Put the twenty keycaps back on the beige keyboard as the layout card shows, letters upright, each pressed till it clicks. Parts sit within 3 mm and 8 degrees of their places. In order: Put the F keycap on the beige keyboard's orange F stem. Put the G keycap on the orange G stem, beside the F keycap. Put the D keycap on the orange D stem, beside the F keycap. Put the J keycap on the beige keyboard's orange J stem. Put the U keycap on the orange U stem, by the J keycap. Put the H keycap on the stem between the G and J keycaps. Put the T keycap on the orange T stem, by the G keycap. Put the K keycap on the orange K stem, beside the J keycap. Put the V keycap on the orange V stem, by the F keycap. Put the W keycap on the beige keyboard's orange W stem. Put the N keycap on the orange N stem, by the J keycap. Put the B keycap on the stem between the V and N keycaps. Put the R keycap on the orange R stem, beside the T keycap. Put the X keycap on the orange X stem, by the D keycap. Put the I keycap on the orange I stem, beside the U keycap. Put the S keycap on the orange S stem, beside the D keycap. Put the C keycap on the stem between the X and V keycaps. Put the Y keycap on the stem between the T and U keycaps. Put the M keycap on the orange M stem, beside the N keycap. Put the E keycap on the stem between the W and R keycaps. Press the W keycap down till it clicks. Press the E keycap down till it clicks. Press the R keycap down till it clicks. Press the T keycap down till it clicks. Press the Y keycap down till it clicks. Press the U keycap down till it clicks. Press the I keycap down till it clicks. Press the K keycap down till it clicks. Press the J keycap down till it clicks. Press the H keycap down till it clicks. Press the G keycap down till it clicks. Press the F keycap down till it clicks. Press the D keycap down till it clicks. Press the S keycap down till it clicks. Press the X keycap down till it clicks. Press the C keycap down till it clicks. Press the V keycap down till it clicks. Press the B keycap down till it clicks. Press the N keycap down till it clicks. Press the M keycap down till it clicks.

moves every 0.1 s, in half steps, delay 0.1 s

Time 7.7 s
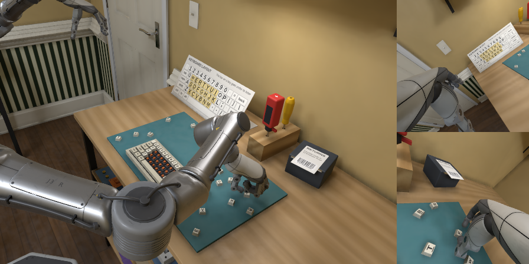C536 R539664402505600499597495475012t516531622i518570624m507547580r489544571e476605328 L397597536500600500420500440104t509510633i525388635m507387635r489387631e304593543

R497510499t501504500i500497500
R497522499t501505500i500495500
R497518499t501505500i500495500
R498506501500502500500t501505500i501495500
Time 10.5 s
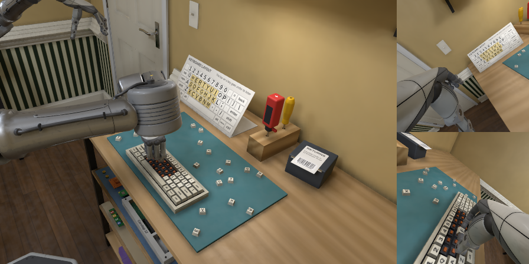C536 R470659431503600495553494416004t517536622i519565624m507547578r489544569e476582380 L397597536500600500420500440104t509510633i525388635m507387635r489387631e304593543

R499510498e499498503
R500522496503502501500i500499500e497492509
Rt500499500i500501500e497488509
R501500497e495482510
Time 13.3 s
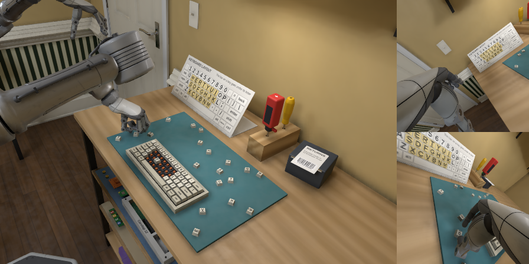C536 R446664472505600500599495487012t516530622i518571624m507547580r489544571e457569414 L397597536500600500420500440104t509510633i525388635m507387635r489387631e304593543

R498524497501500497500t501505500i501495500
R498518497i501495500
R499506498t501505500i500495500
Rt501504500i500495500
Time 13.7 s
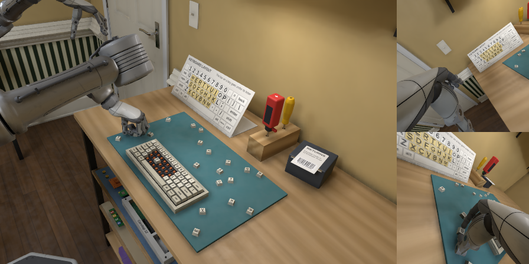C536 R446667472506600500599494487005t517535622i519566624m507547580r489544571e456571415 L397597536500600500420500440104t509510633i525388635m507387635r489387631e304593543

Rt501505500i501494500
Rt500500499i500498499
R498500497m500501499r500500499
R498488497r500500498
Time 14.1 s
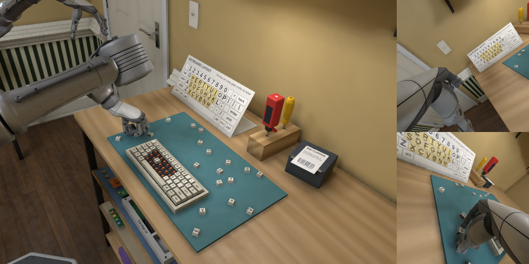C536 R446667472506600500599494487003t517536622i519565624m507547580r489544571e456571415 L397597536500600500420500440104t509510633i525388635m507387635r489387631e304593543

R500470496t500501500
R503456491500510500500m500500499
R509454480500526500500
R521468465500552500500i500499500
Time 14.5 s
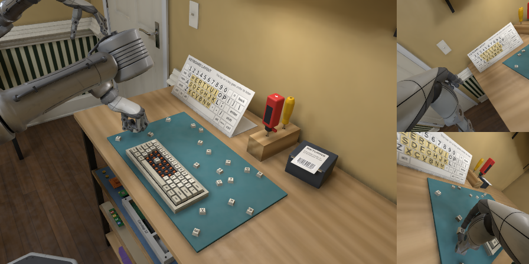C536 R447661471506600499598494482004t517536622i518565624m507547578r489544570e456568414 L397597536500600500420500440104t509510633i525388635m507387635r489387631e304593543

R528488451500574500500
R534500445498584501500e515528490
R534502442498588501500e511510488
R534500442500588500500e510502486
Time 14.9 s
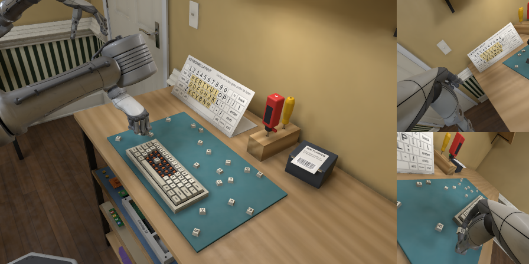C536 R453659462504600497575495435004t517536622i518565624m507547578r489544570e459570411 L397597536500600500420500440104t509510633i525388635m507387635r489387631e304593543

R533498443500588500500e515502479
R533496443500586500500e524512468
R534496442500586500500e534526457
R535498440499588503500e540530444
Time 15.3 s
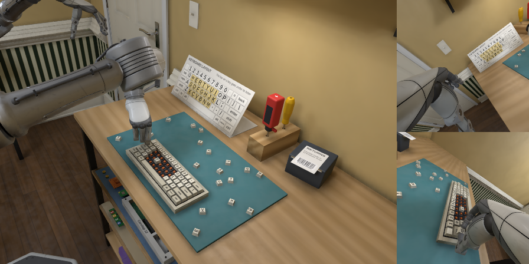C536 R459658450502600496522495402004t517536622i518565624m507547578r489544570e463570406 L397597536500600500420500440104t509510633i525388635m507387635r489387631e304593543

R535500440499588503500
R533500441500588500500
R533500441500586500500
R533500441501586502500
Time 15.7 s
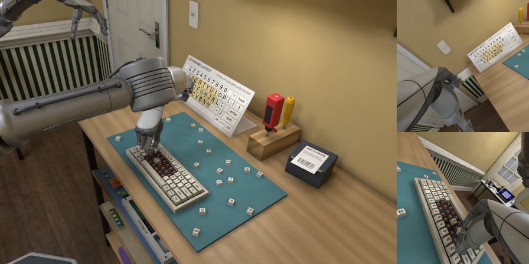C536 R466658438499600495459495409004t517536622i518565624m507547578r489544570e471575392 L397597536500600500420500440104t509510633i525388635m507387635r489387631e304593543

R533502443501582502500
R524506456501564502500
R515508471501540502500
R506504487500518500500
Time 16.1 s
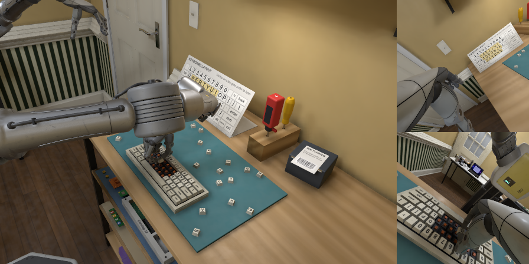C536 R472659429496600497419495442004t517536622i518565624m507547578r489544570e478578373 L397597536500600500420500440104t509510633i525388635m507387635r489387631e303593543

R500500496500506500500
hold
hold
R496508498
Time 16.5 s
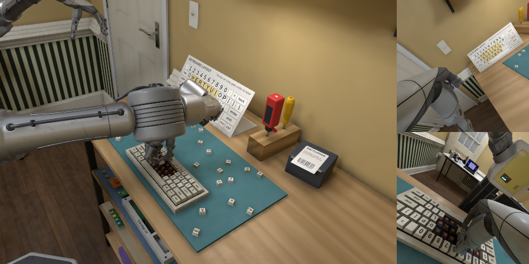C536 R473659428496600497416495446004t517536622i518565624m507547578r489544570e478579370 L397597536500600500420500440104t509510633i525388635m507387635r489387631e303593543

R494514499t500501500i500499500
R496510500t500499500i500501500
R500500500
R499488498t500498500i500501500
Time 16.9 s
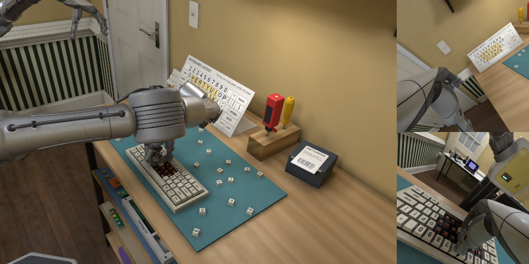C536 R472662428496600497416495446005t517535622i518565624m507547578r489544570e478580371 L397597536500600500420500440104t509510633i525388635m507387635r489387631e303593543

R497478499i500502500
R494478513500496500500t499497500i499504500e495490525
R488486534500490500500t499496500i499505500m500500501r500500501e490496547
R478494569500480500500m500500502e480508584
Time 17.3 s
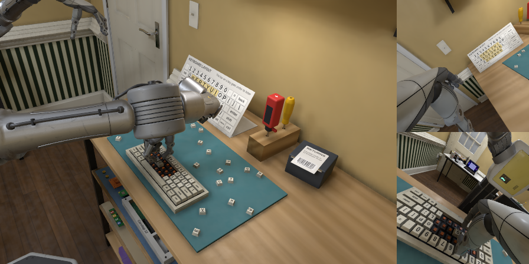C536 R472658430496600497417495444009t517533622i518568624m507547578r489544570e478578372 L397597536500600500420500440104t509510633i525388635m507387635r489387631e303593543

R468500599500474500500i500502499
R464504614500470500500r500500501
R463504616500468500500
R463500616502468499500
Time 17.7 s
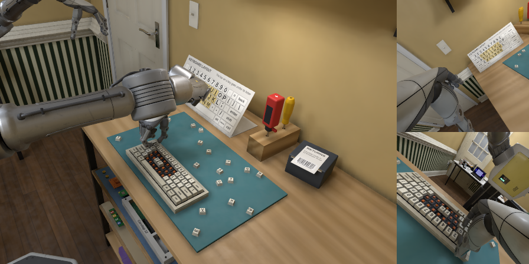C536 R465658452495600496429494430013t516530622i518571623m507547580r489544571e472581393 L397597536500600500420500440104t509510633i525388635m507387635r489387631e304593543

R465502608502472496500
R473522579502478496500
R482538550502486499500
R492530522502492499500
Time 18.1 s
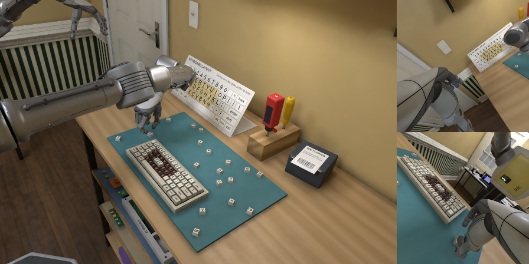C536 R459662472496600495443494418013t516530622i518571623m507547580r489544571e456589417 L397597536500600500420500440104t509510633i525388635m507387635r489387631e304593543

hold
hold
hold
hold
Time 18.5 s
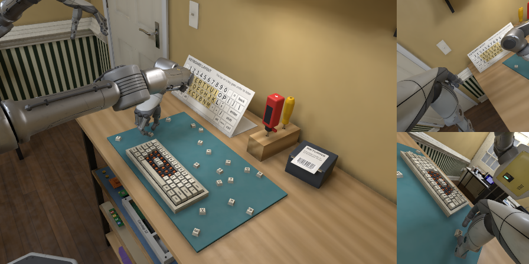C536 R459664474497600496445495416013t516530622i518571623m507547580r489544571e452593421 L397597536500600500420500440104t509510633i525388635m507387635r489387631e304593543

hold
R500514496t500504500i500497500
R500524496500502500500t501505500i500496500
R498518494t501505500i501496500
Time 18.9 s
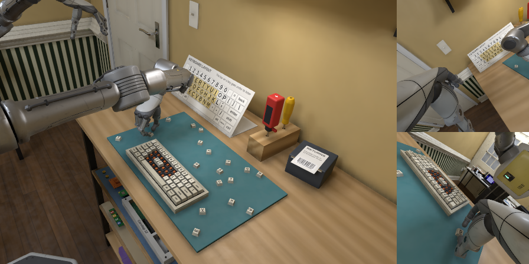C536 R459666474497600496445495417010t517532622i518570623m507547580r489544571e452593422 L397597536500600500420500440104t509510633i525388635m507387635r489387631e304593543

Rt501505500i501495500
hold
Rt501504500i500496500
Rt500501500i500499500
R500498496m500500499r500500499
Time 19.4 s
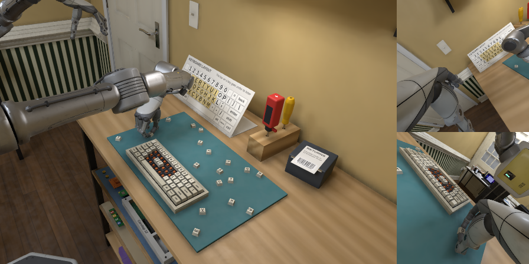C536 R459667474497600496445495417004t517536622i519565624m507547580r489544571e452595422 L397597536500600500420500440104t509510633i525388635m507387635r489387631e304593543

R500486496
R498472494502498499500
R498456489502488499500m500500499r500500499
R501454483500474500500
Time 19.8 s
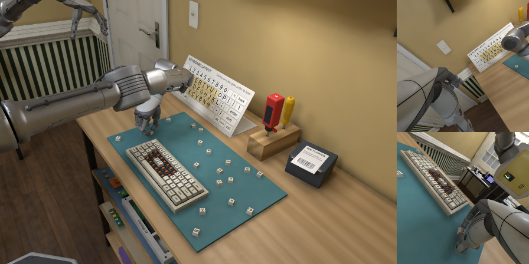C536 R459664474497600496446495416004t517536622i519565624m507547579r489544570e453593421 L397597536500600500420500440104t509510633i525388635m507387635r489387631e304593543

R503468472500450500500
R507488460499428498500
R507496455497418499500e502442489
R509496454497416499500e503438486
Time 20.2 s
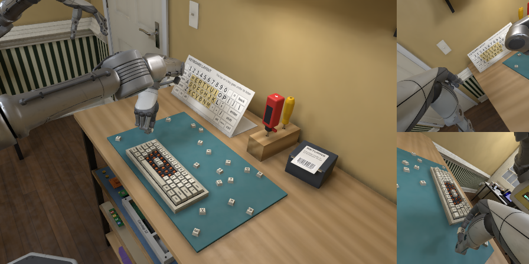C536 R460659468500600496484496401004t517536622i519565624m507547578r489544570e455582418 L397597536500600500420500440104t509510633i525388635m507387635r489387631e304593543

R509496454498414501500
R509498454498414501500
R509498454499416498500
R507498455499416498500
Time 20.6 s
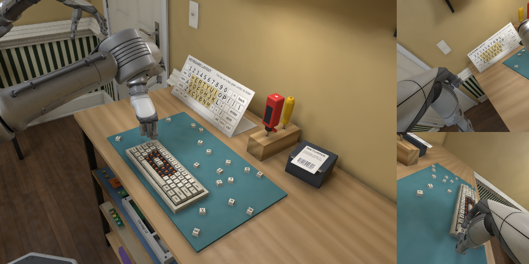C536 R462659459502600496545495411004t517536622i519565624m507547578r489544570e457568412 L397597536500600500420500440104t509510633i525388635m507387635r489387631e304593543

R507498455500416500500
R509496454498416501500
R509496454499416498500
R509498454499416498500e515458438
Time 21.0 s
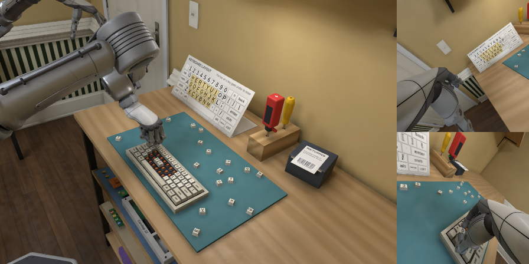C536 R464659450505600498589495455004t517536622i519565624m507547578r489544570e461557402 L397597536500600500420500440104t509510633i525388635m507387635r489387631e304593543

R509498454500416500500e517460427
R509498454500418500500e520466416
R511498457500416500500e522474405
R513498461500420500500e520480402
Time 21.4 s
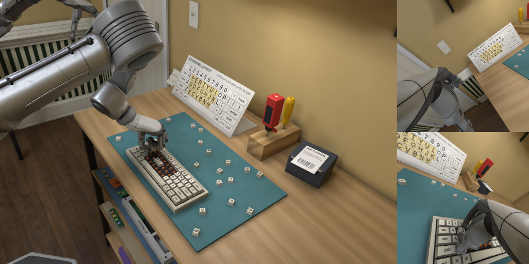C536 R466659441506600501598494516004t517536622i519565624m507547578r489544570e465548386 L397597536500600500420500440104t509510633i525388635m507387635r489387631e304593543

R507500467500440500500
R502504473500464500500
R499504484501484502500
hold
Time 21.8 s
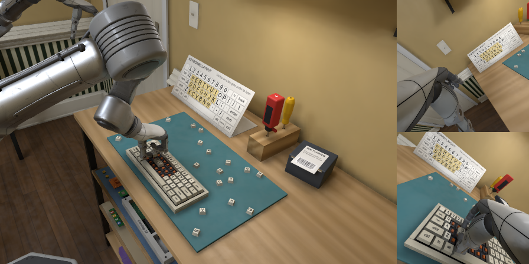C536 R467659435505600502585494553004t517536622i519565624m507547578r489544570e468545370 L397597536500600500420500440104t509510633i525388635m507387635r489387631e303593543

hold
hold
R502506499500500500500
R503512501500498500500
R503510501t500499500i500501500
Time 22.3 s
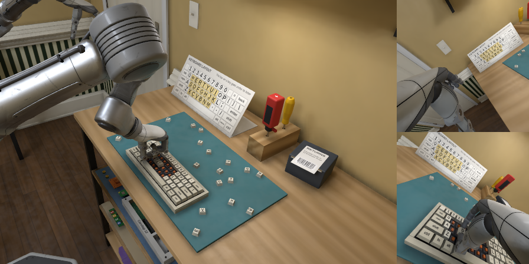C536 R468660435504600503584495553004t517536622i519565624m507547578r489544570e468545368 L397597536500600500420500440104t509510633i525388635m507387635r489387631e304593543

R500500500
R498488497t500498500i500501500
R499478498i500502500
R508478512502502499500t499496500i499504500m500500501r500500501
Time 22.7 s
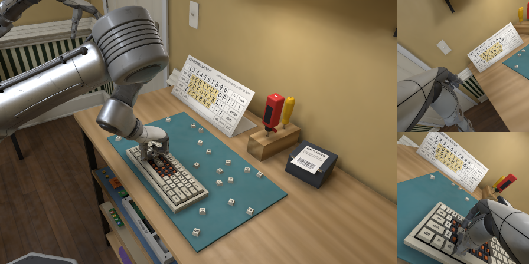C536 R468661435504600503584495554005t517535622i519566624m507547578r489544570e469546368 L397597536500600500420500440104t509510633i525388635m507387635r489387631e304593543

R519484530502506499500i499504500
R538490563500510500500
R553494594500514500500m500500501r500500501e488510574
R562500608500516500500t500499500e488522584
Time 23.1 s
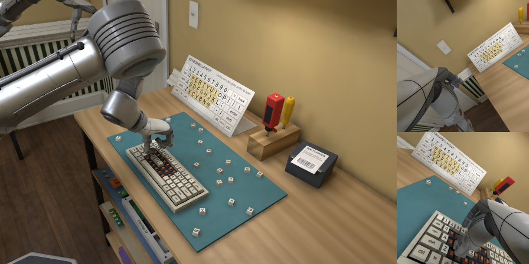C536 R472657442505600503586494551011t517531622i518570624m507547579r489544570e467544372 L397597536500600500420500440104t509510633i525388635m507387635r489387631e304593543

R562502608500516500500e491536582
R563508605502516499500e493550581
R563512605503514498500
R564516606502514499500
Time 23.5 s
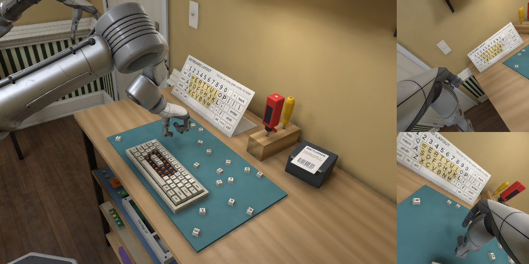C536 R485658466505600501591495540012t516531622i518571624m507547580r489544571e465551390 L397597536500600500420500440104t509510633i525388635m507387635r489387631e304593543

R560520601502516499500
R544522576503512498500
R526520545503506498500
R512510519
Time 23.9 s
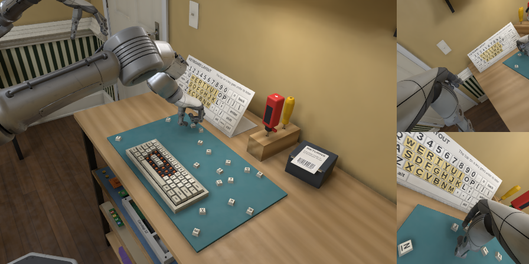C536 R497663487504600500595496531012t516531622i518571624m507547580r489544571e462566405 L397597536500600500420500440104t509510633i525388635m507387635r489387631e304593543

R504502502503502498500
hold
R500500496
R501502497t500502500i500498500
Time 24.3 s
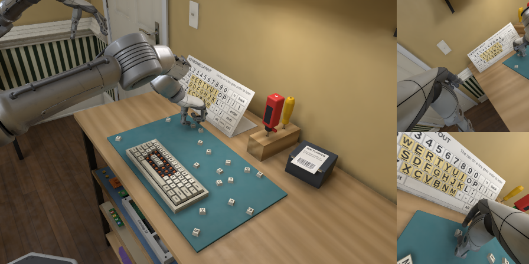C536 R499664490505600502596495529012t516531622i518571624m507547580r489544571e462569407 L397597536500600500420500440104t509510633i525388635m507387635r489387631e304593543

R501512497t501505500i501494500
R500522496500502500500t501505500
R500518496t501505500i501494500
R500506496502502499500t501505500i500494500
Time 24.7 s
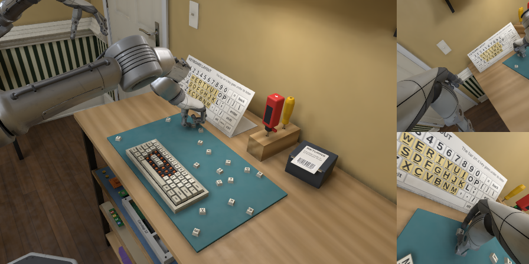C536 R499667490505600501596495529006t517534622i519566624m507547580r489544571e462571408 L397597536500600500420500440104t509510633i525388635m507387635r489387631e304593543

Rt500501500i500499500
Ri500499499r500500499
Rm500500499
R500498496
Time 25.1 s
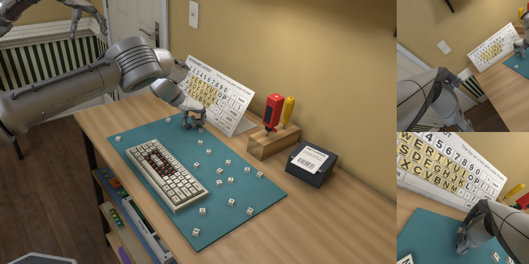C536 R499667490506600502596494528004t517536622i519565624m507547580r489544571e461571408 L397597536500600500420500440104t509510633i525388635m507387635r489387631e304593543

R500486496r500500499
R498472494
R493466478500498500500m500500499
R484470453500494500500
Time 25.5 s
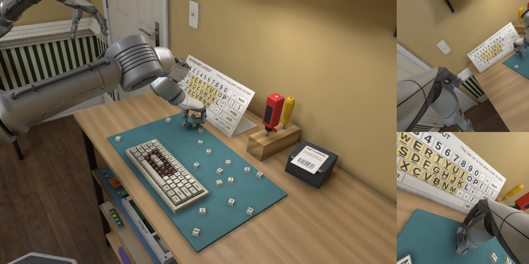C536 R499665489506600502596494528004t517536622i519565624m507547579r489544570e462569407 L397597536500600500420500440104t509510633i525388635m507387635r489387631e304593543

R476474411500490500500
R465476375498486501500
R460478357498484501500e519428400
R456482354498484501500
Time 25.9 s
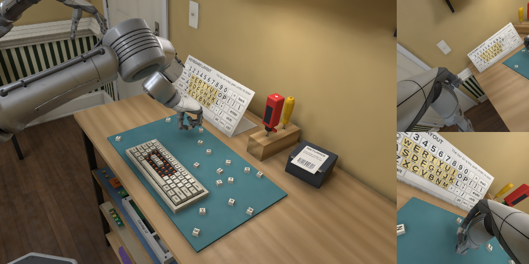C536 R495660473506600503594493534004t517536622i519564624m507547578r489544570e465556393 L397597536500600500420500440104t509510633i525388635m507387635r489387631e304593543

R456490354498484501500
R457498356497484502500
R458502353497484502500e516494366
R460506360497484502500e513510358
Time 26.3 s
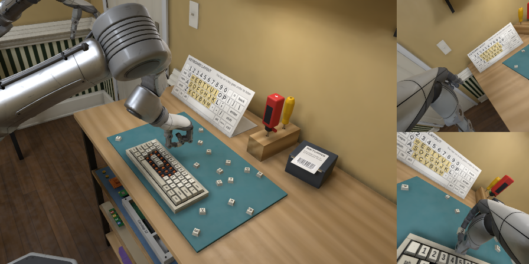C536 R486657443506600504589493546004t517536622i519564624m507547578r489544570e468546369 L397597536500600500420500440104t509510633i525388635m507387635r489387631e303593543

R469512392498488501500e509518392
R480514432498492501500e506522432
R491512468
hold
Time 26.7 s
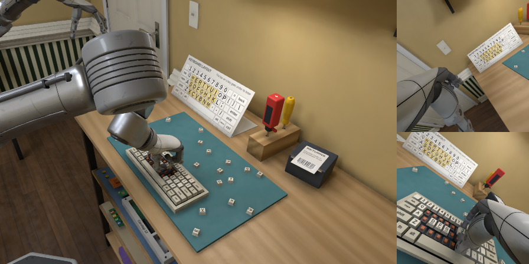C536 R479659420505600504584493554004t517536622i519564624m507547578r489544570e471549345 L397596536500600500420500440104t509510633i525388635m507387635r489387631e303593543

hold
hold
R496504498
R496508500501500502500i500499500
